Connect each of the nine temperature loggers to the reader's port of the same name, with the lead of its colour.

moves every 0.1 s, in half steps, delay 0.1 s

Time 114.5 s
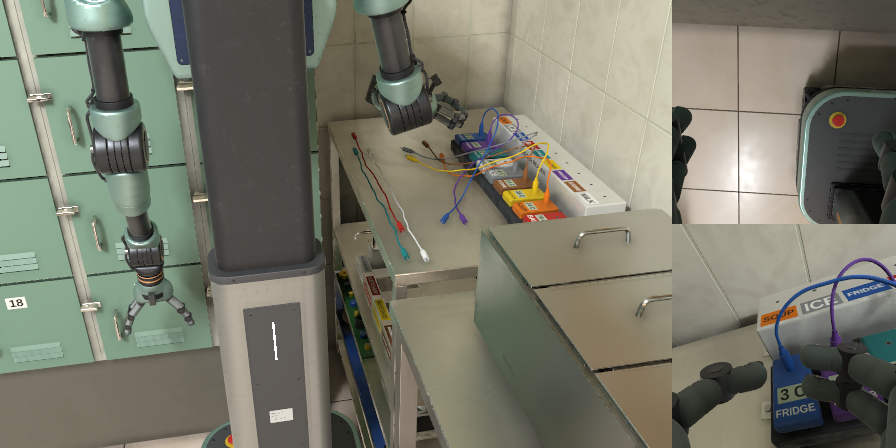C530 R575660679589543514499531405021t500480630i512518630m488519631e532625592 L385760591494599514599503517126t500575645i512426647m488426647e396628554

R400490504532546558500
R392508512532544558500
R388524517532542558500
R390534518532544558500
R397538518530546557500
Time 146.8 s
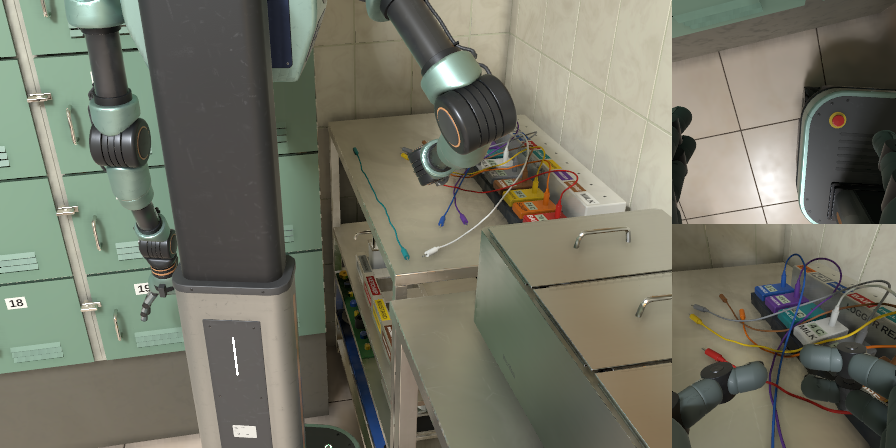C530 R562661612530532590595484473021t500481630i512518630m488519631e551595496 L393760599498599515599503490126t500575645i512426647m488426647e393628561

R441516600484426461500
R442510599489424454500
R450506585493430455500
R455502574498436459500
R456498567502436460500
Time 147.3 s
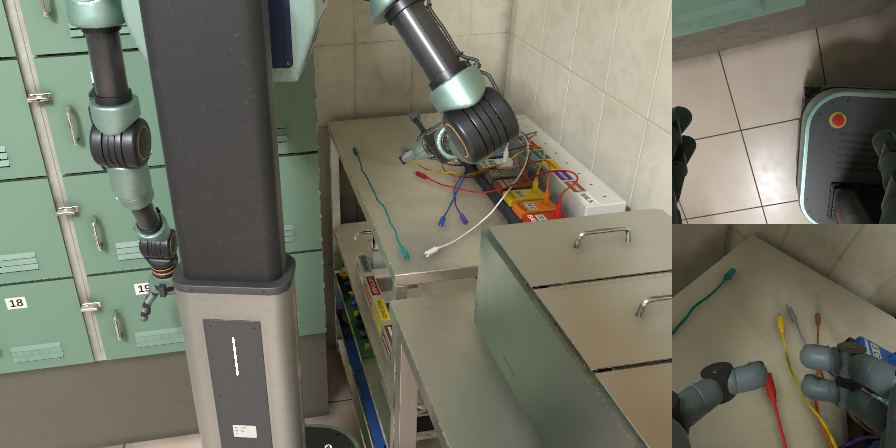C530 R545666638483542589577449539021t500481630i512518630m488519631e556606514 L393760599498599515599503490126t500575645i512426647m488426647e393628561

R453498567506432455500
R451500570508426449500
R452502569509426447500
R453504567509424447500
R458508564509426447500
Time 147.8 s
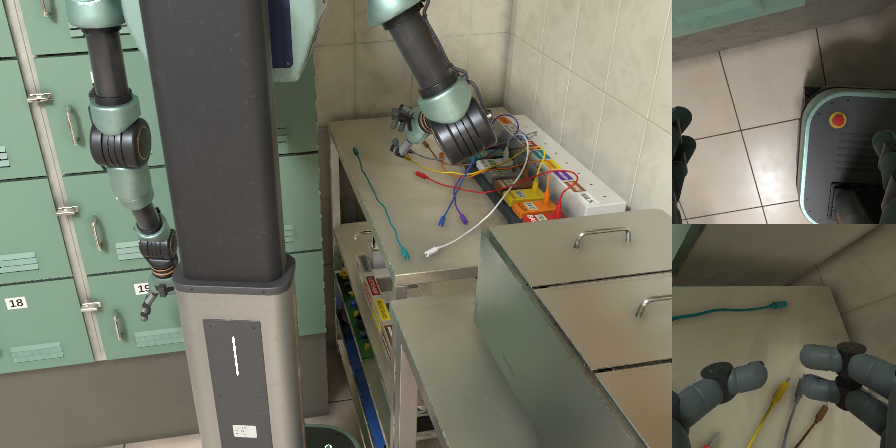C530 R531667656451553570511425565021t500481630i512518630m488519631e552618539 L393760599498599515599503490126t500575645i512426647m488426647e393628561

R460512565510426446500
R459514562508430446500
R460516560505432446500
R462516559503436445500
R461516553503438445500
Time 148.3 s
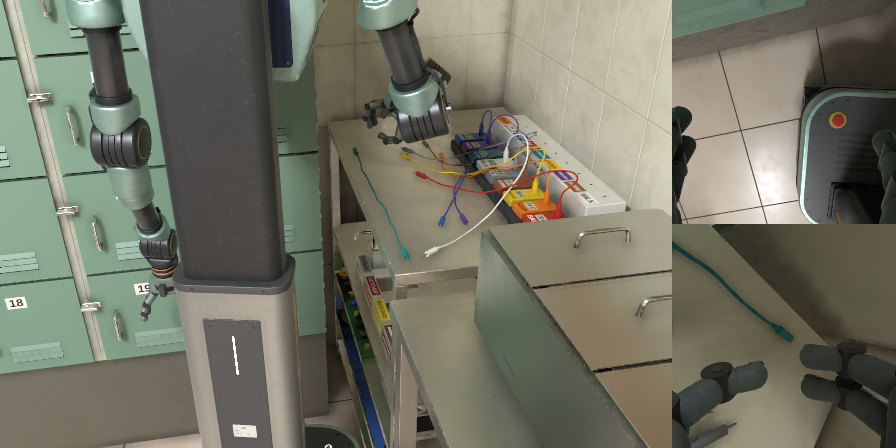C530 R520671674446575538436434540021t500481630i512518630m488519631e538621573 L393760599498599515599503490126t500575645i512426647m488426647e393628561

R463516547499438444500
R466514539496438445500
R465512534497436443500
R471510526495442446500
R477506518496448452500
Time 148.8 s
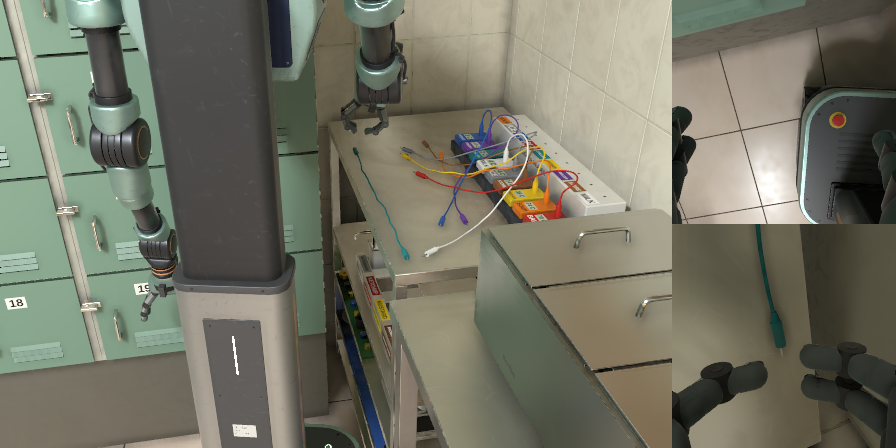C530 R511677686475596513403477489021t500481630i512518630m488519631e518612599 L393760599498599515599503490126t500575645i512426647m488426647e393628561

R486504509498464466500
R494502501499482484500
hold
R504498498
hold
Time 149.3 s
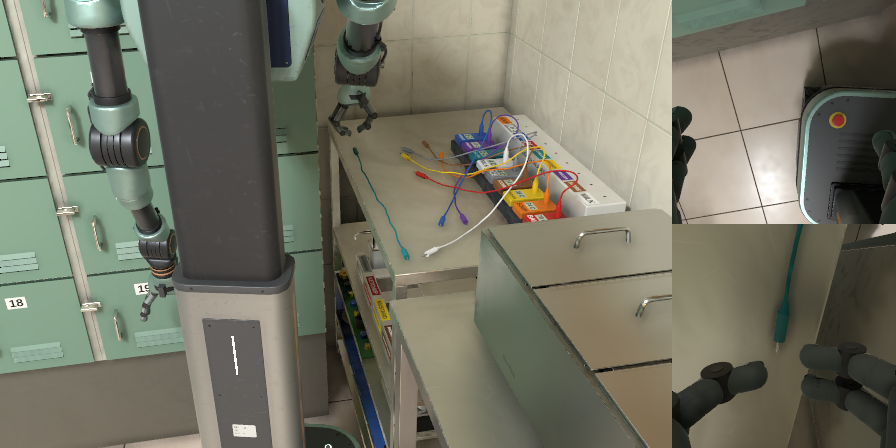C530 R508678689498600506407500462021t500481630i512518630m488519631e509606606 L393760599498599515599503490126t500575645i512426647m488426647e393628561

hold
hold
R500498497
R501498496
hold
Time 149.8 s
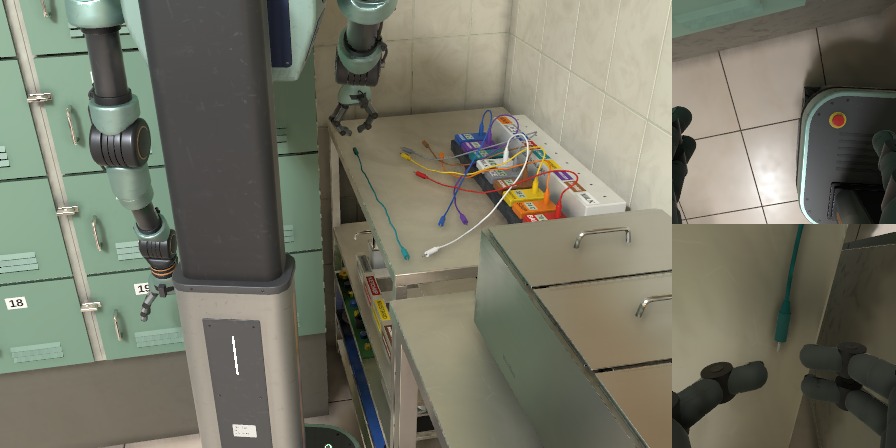C530 R508678689497600506407500463021t500481630i512518630m488519631e509606606 L393760599498599515599503490126t500575645i512426647m488426647e393628561

hold
hold
R504514488500512500500
R505532479500524500500
R508538476500528500500
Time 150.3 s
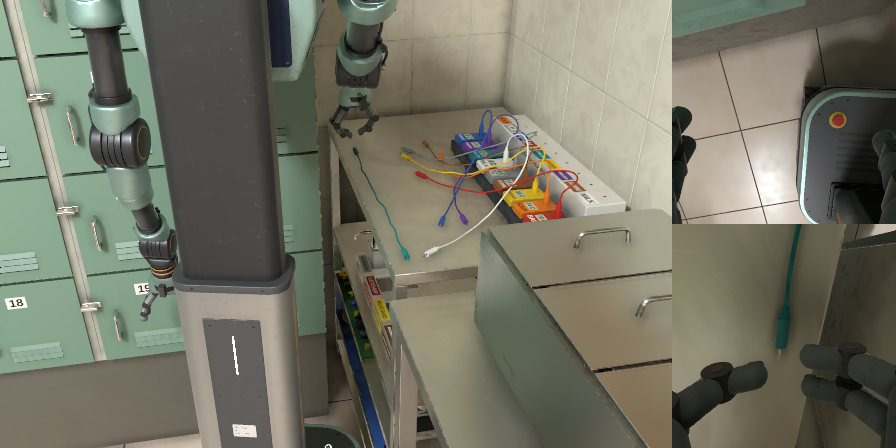C530 R509682687498600506404500471021t500481630i512518630m488519631e510607605 L393760599498599515599503490126t500575645i512426647m488426647e393628561

R508534479500526500500
R505534486
R502530494501504498500
R500520497
R498512499500500500500
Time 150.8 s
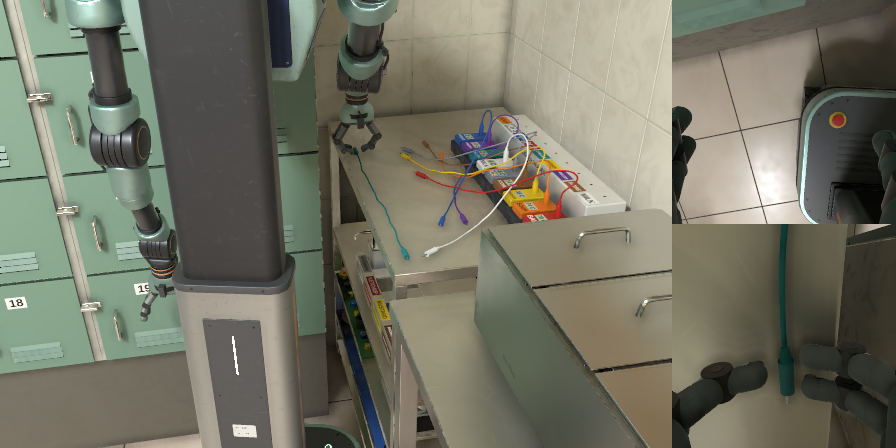C530 R510690684499600507401501483021t500481630i512518630m488519631e510608604 L393760599498599515599503490126t500575645i512426647m488426647e393628561

hold
hold
hold
Rt500505500i500495500m500495500
hold
Rm500495500
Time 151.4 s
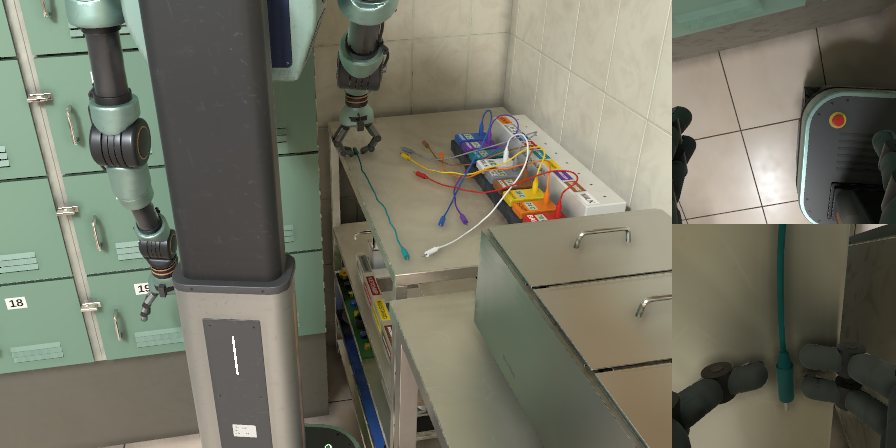C530 R510691684499600507401500483019t500481630i512518630m488518631e510607605 L393760599498599515599503490126t500575645i512426647m488426647e393628561

Rt500504500i500495500m500495500
Ri500495500m500495500
Rt500503499i500495500m500495500
Rt500504499i500495500m500495500
Rt500499499i500498500m500501500
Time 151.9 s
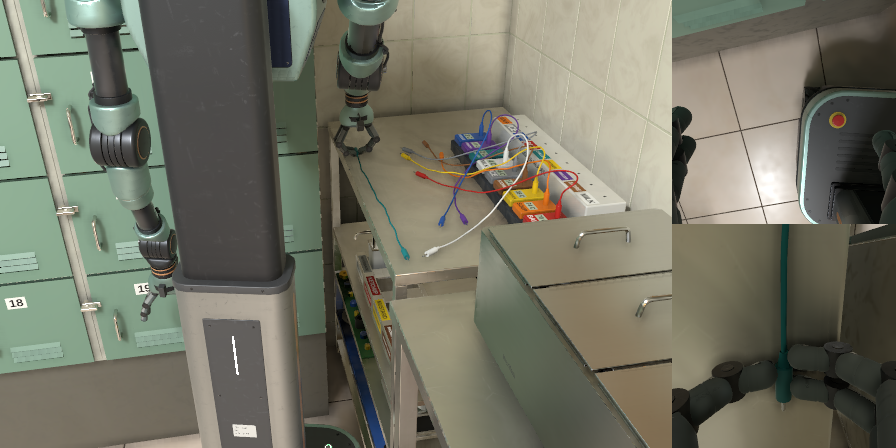C530 R510691684499600507401500483007t500487630i512510631m488511631e510607605 L393760599498599515599503490126t500575645i512426647m488426647e393628561

Rt500502498i500498499m500498498
Rt500506496i500496497m500495497
Rt500509495i500494496m500492496
hold
Rt500509495i500494497m500492496
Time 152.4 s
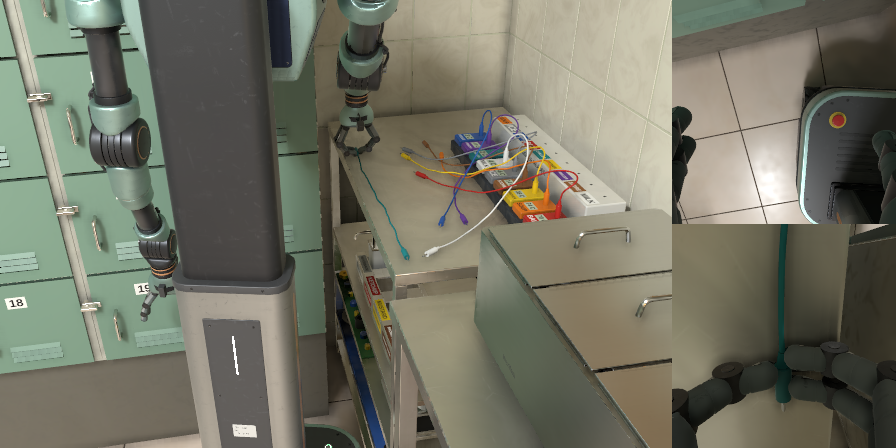C530 R510692684499600507401500483005t500488629i512508630m488510631e510607605 L393760599498599515599503490126t500575645i512426647m488426647e393628561

R500500497
hold
hold
hold
hold
hold
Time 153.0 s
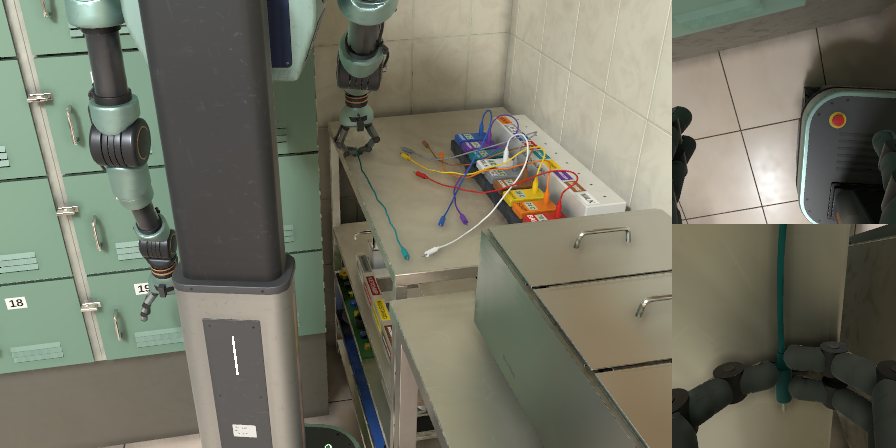C530 R510692684499600507401500483004t500488629i512508630m488510631e510607605 L393760599498599515599503490126t500575645i512426647m488426647e393628561

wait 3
R501492498
R502484497
R502476494
R503468490500496500500
R510448480496474499500i500493496m500491496
